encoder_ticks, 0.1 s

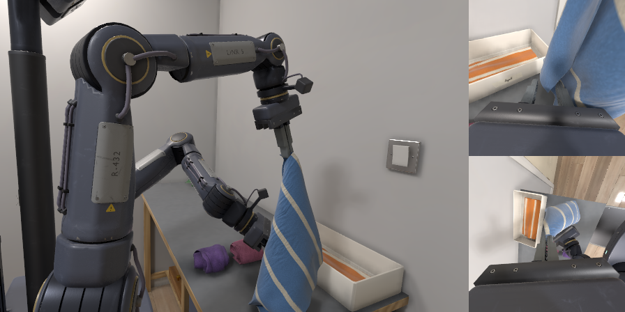R joints -73 24 -60 70 -4 84 91, 471 -107 1156, 34 -1 -94, -91 -25 -33, 2. L joints 10 57 57 115 -131 47 87, 510 -90 888, 68 -49 -55, -58 -81 0, 36. Torso joints 409. Base. Camera 77 -605 1231, 45 88 -14, 89 -45 4
1212,2319,1367,2841,1998,3002,3078,2,2161,2694,2695,3352,558,2584,3043,36,409,0,0,2048

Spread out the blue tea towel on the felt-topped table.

1212,2319,1367,2841,1998,3002,3079,1,2160,2696,2694,3351,551,2586,3044,0,409,0,0,2048
